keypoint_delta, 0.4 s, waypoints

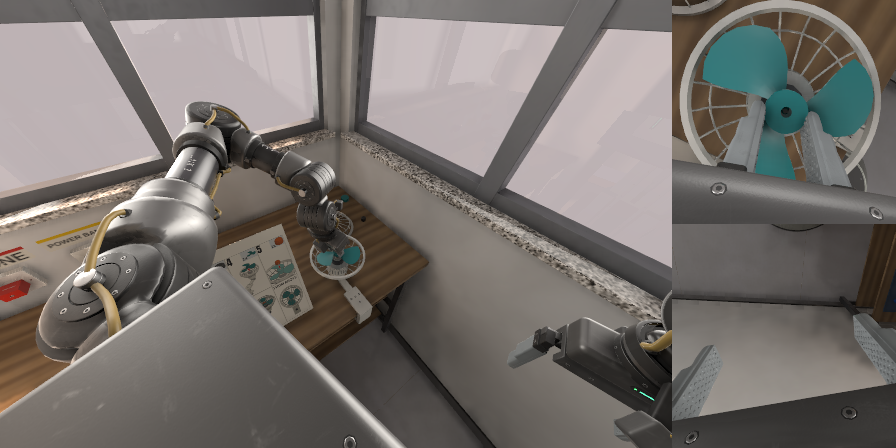R 312 374 57, 0 100 0, -77 0 64, 110. L -1 551 443, 21 95 25, 77 0 -64, 30. Base. Head 40 45. Camera 710, 0 70 71, 100 0 0

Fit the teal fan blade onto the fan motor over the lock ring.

R500500500 L500516500477500519522500482 B500500500
